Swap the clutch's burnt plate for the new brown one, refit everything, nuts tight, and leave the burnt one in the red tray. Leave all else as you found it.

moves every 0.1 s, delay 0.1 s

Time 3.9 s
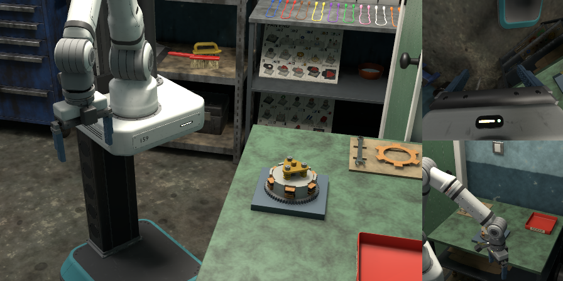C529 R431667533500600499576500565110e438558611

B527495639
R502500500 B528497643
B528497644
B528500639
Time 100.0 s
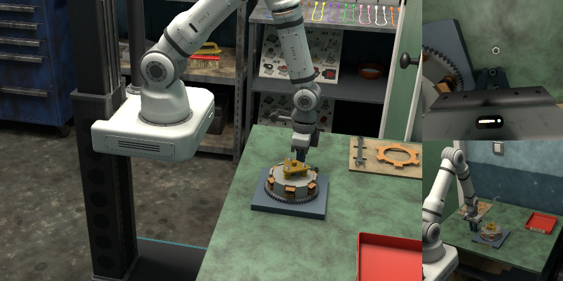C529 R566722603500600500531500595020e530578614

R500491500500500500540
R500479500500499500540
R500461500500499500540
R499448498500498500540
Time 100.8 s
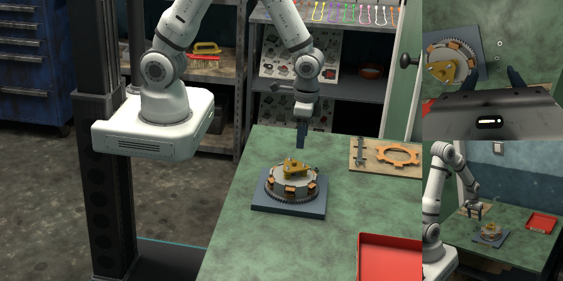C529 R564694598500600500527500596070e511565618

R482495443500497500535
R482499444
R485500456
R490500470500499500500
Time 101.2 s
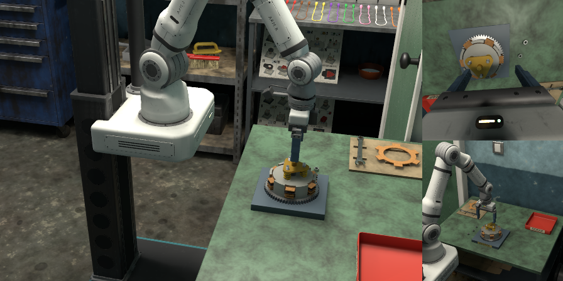C529 R557691575500600500524500597106e505564610

R495501485
hold
hold
hold
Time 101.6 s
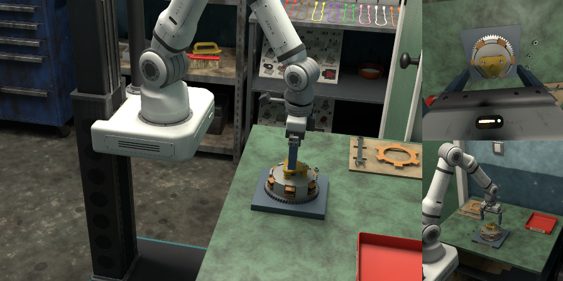C529 R555692570500600500523499597110e504565607

R500505500
R500512500
R500520500
R500525500
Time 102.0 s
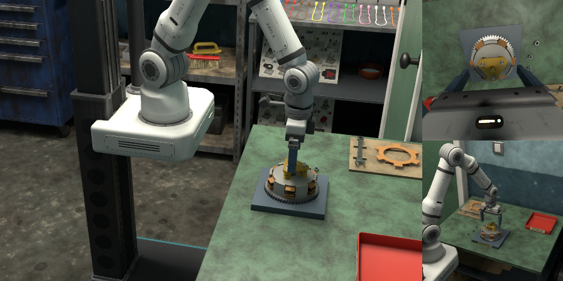C529 R555695570500600500523500597110e506565606

R500525501
R500522500
R500516500
R500511500
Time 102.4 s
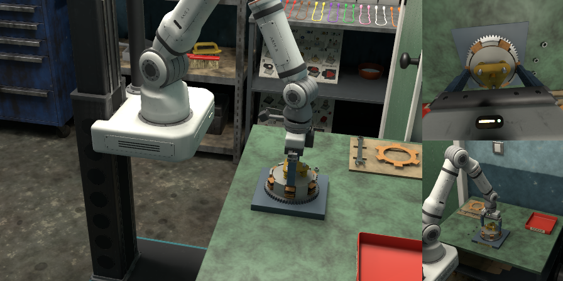C529 R555704570500600500523500597110e511570602

R500505500
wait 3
R500500500500500500460
R500500500500500500460
R500500500500500500460
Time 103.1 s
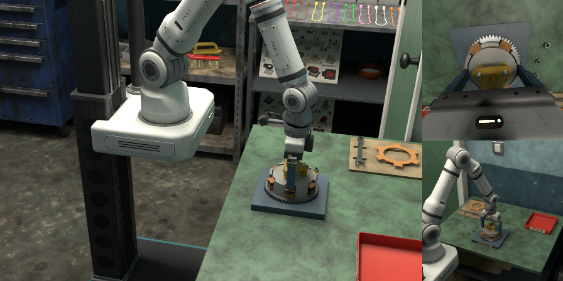C529 R555707570500600500523500597110e513571600

hold
R500500500500500500490
R500500500500500500490
R500500500500500500490
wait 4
R500495500
R500490500
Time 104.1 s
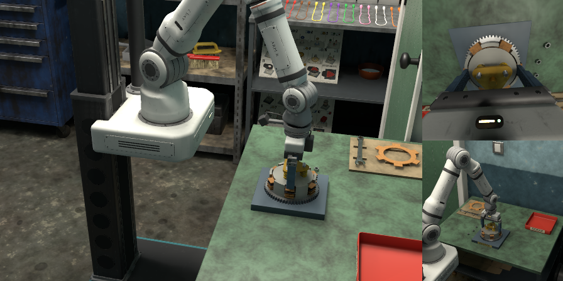C529 R555707570500600500523500597107e513571600

R500482500
R500477500
R500473500
R502473500
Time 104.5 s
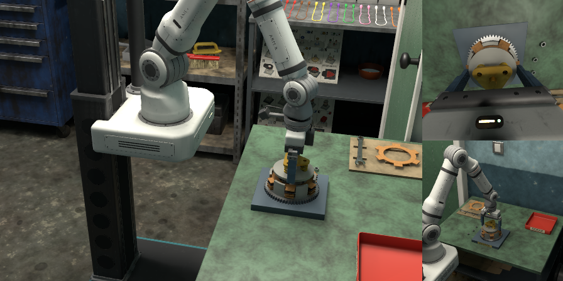C529 R555701570500600500523500597107e510568603

R508475499
R517479496
R529488493
R539496491
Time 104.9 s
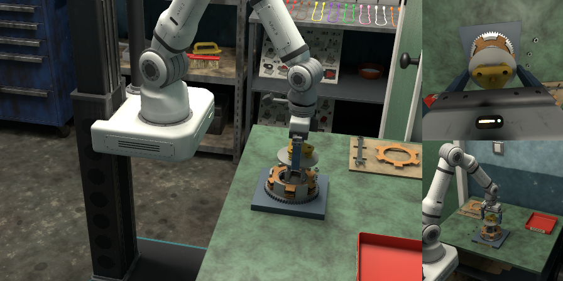C529 R558691569500600500523500597107e506565606

R545500490
R546500490
R545499490
R544500490
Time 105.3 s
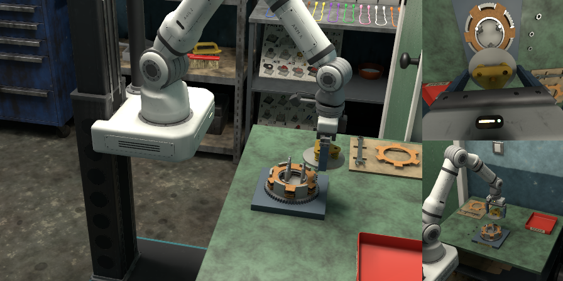C529 R575690565500600500524500597107e516572603

R544504491
R541511491
R531524494
R519535496
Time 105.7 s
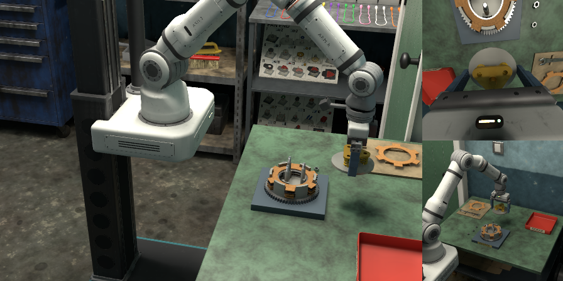C529 R593692561500600500523500597107e527581599

R508542498
R502543499
R499540500
R498534500
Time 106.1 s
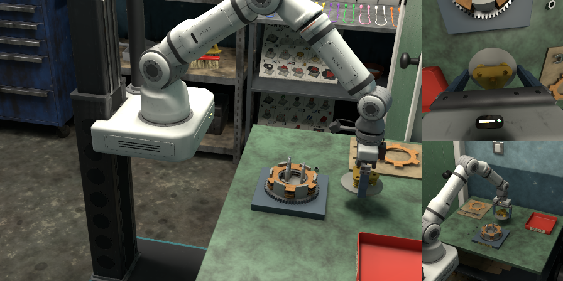C529 R598708560500600500523500597107e536592596

R499524500
R499516500
R500509501
R499506501
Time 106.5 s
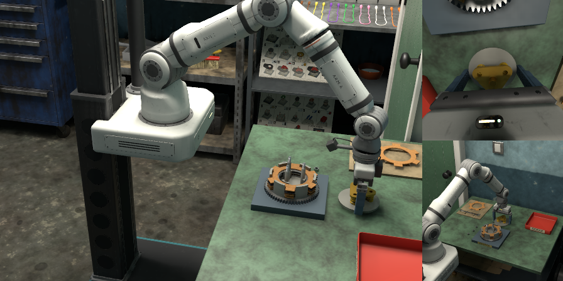C529 R598720560500600500523500597107e539598593

R500503500
R499501500500500500500
hold
hold
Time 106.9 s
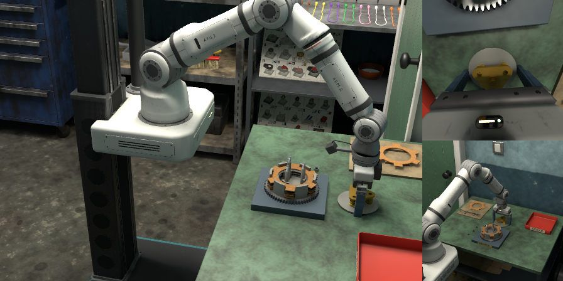C529 R598721560500600500523500597107e540599593

R499502500500500501510
hold
R499499499
R499493499
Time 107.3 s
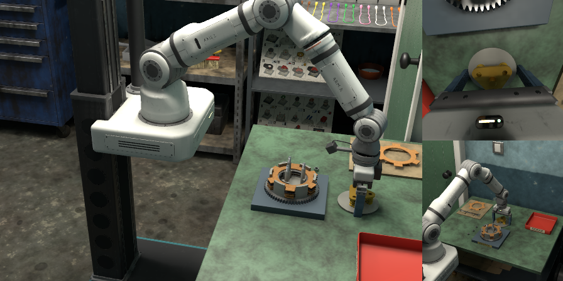C529 R598722561500600500523500597109e540599593

R500483500
R500473500
R500471500
R500477500
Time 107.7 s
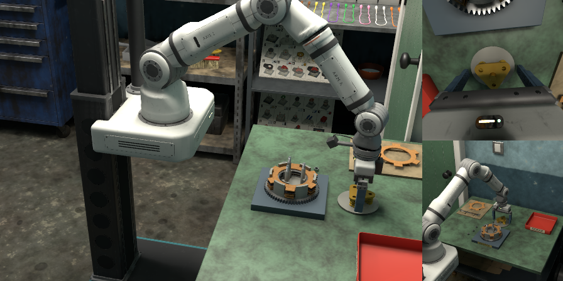C529 R598716560500600500524500597110e538596594

R500486500
hold
hold
hold
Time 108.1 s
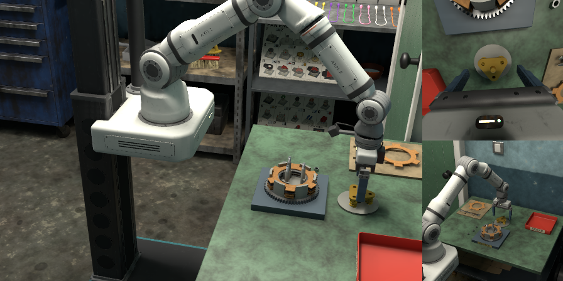C529 R598709560500600500524500597110e536592595

hold
R500491500500500500460
R499480501500500500460
R493465502500500499460
R484458504500500500460
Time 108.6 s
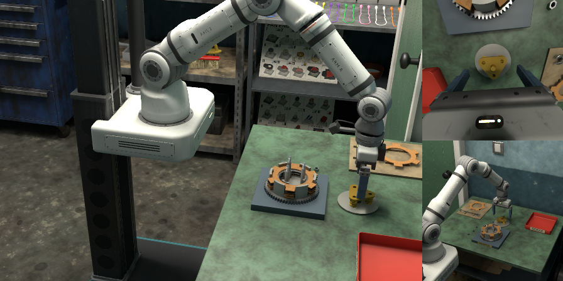C529 R598706560500600500524500597105e535590596

R468464506500500500460
R453478510500500500460
R444491512500500500462
R442497513
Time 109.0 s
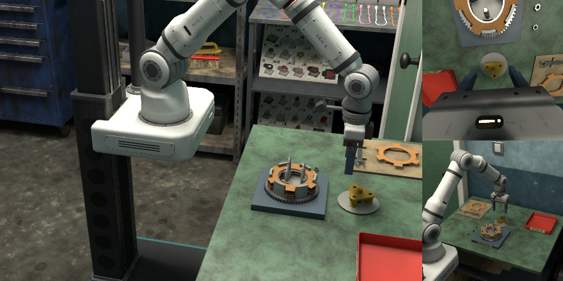C529 R586692563500600500524500597069e523578601

R443499513
R447500512
R460502509
R475505506
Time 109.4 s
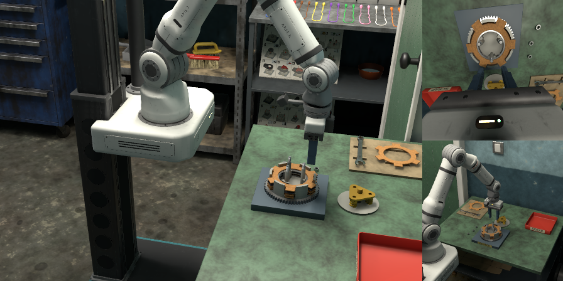C529 R563691568501600500523500597040e509567605

R489504502
hold
R500500500
hold
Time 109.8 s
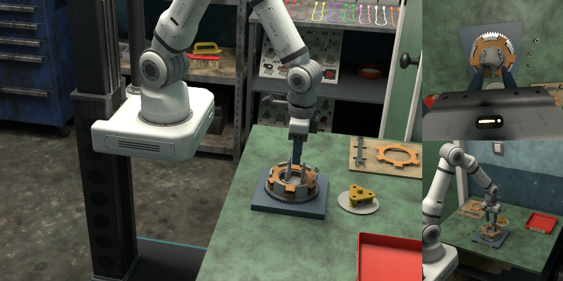C529 R556693570500600500523500597040e506566606

hold
hold
R500505500
R500512500
R500521500
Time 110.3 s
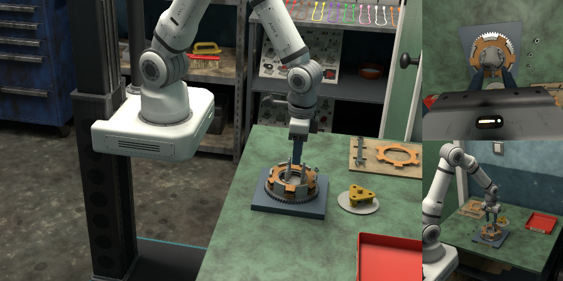C529 R557694570500600500523500597040e507566606

R500526500
R499526500
R499523500
R500517500
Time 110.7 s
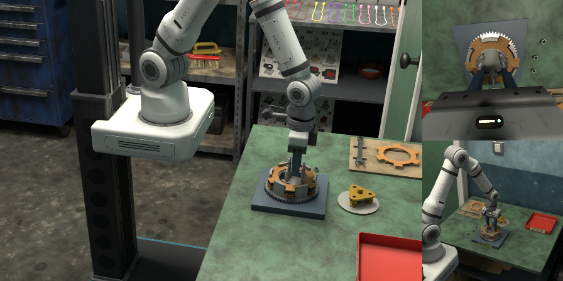C529 R557703570500600500523500597040e512570602

R500512500
R500505500
hold
hold
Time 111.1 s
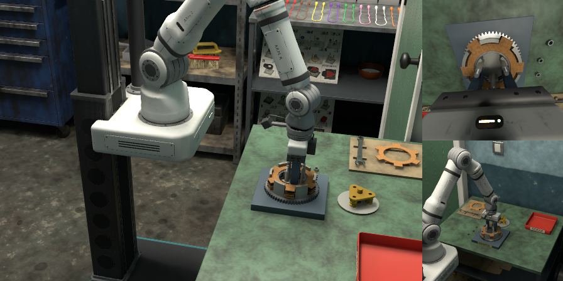C529 R557709570500600500523500597040e515573599

R500501500500500500515
hold
hold
hold
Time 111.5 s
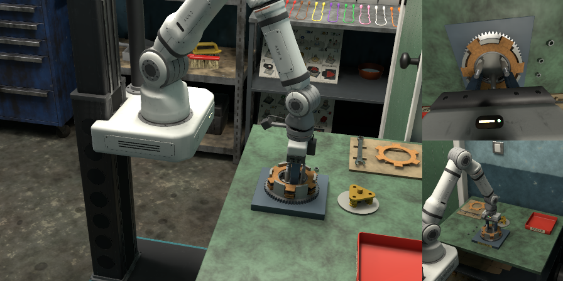C529 R557709570500600500523500597046e515573599

hold
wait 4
R500494500
R500487500
R500479500
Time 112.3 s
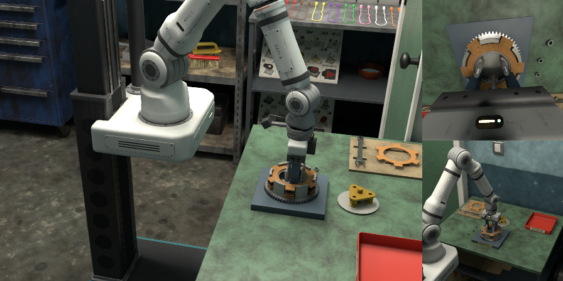C529 R557708569500600500523500597048e515573599

R500473500
R500470500
R500470499
R497475490
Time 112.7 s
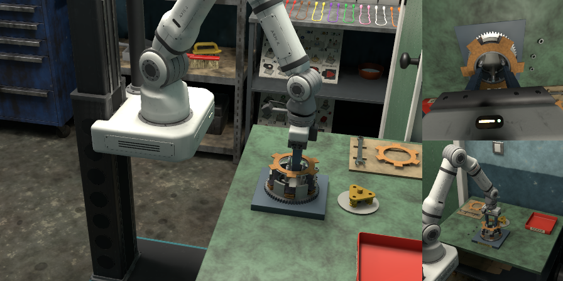C529 R557697570500600500523500597048e509568604

R494480478
R490489463
R488496454
R487500449
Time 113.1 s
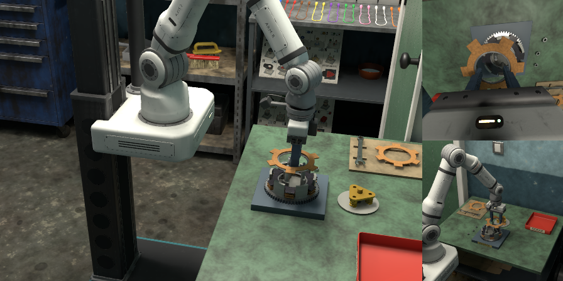C529 R554690559500600500523500597048e504566603

R487500448
R486500448
R486502449
R487513454
